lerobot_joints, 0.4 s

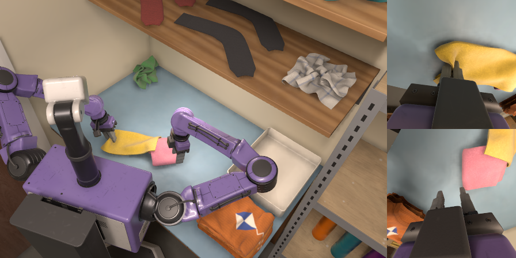R joints 116 59 72 130 -42 -100 -27, 366 -163 118, -5 7 -100, 81 59 0, 40. L joints 135 42 29 122 -50 -47 71, 426 169 17, 3 -24 -97, 17 -96 24, 8. Torso joints 642. Base. Camera -357 -411 1189, 63 16 -76, 30 -95 4
{"right_j1.pos": 116.1, "right_j2.pos": 58.6, "right_j3.pos": 72.5, "right_j4.pos": 130.2, "right_j5.pos": -41.6, "right_j6.pos": -99.6, "right_j7.pos": -26.9, "right_grip.pos": 43, "left_j1.pos": 134.6, "left_j2.pos": 41.7, "left_j3.pos": 29.0, "left_j4.pos": 121.9, "left_j5.pos": -50.4, "left_j6.pos": -46.6, "left_j7.pos": 71.4, "left_grip.pos": 9, "t1.pos": 641.5, "forward.pos": 0.0, "left.pos": 0.0, "turn_left.pos": 0.0}

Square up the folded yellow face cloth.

{"right_j1.pos": 116.2, "right_j2.pos": 60.1, "right_j3.pos": 72.6, "right_j4.pos": 132.6, "right_j5.pos": -44.8, "right_j6.pos": -98.2, "right_j7.pos": -26.5, "right_grip.pos": 47, "left_j1.pos": 137.6, "left_j2.pos": 37.8, "left_j3.pos": 31.0, "left_j4.pos": 121.9, "left_j5.pos": -46.5, "left_j6.pos": -49.9, "left_j7.pos": 74.2, "left_grip.pos": 7, "t1.pos": 641.5, "forward.pos": 0.0, "left.pos": 0.0, "turn_left.pos": 0.0}
